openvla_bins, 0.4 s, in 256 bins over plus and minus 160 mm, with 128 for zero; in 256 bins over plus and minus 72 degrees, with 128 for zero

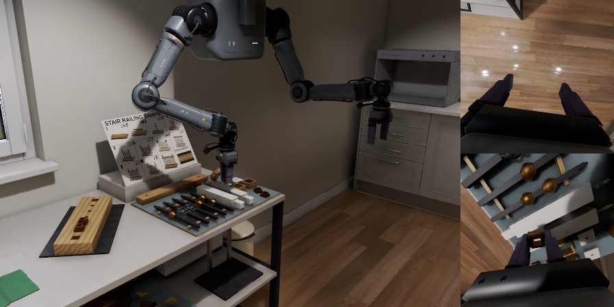R -15 104 1626, 0 96 30, -50 -26 82, 31. L 612 -61 1623, 0 95 30, 74 -20 64, 94. Camera 698, 0 -95 -30

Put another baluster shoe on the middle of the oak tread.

56 133 97 128 108 122 56 128 128 128 128 128 128 255
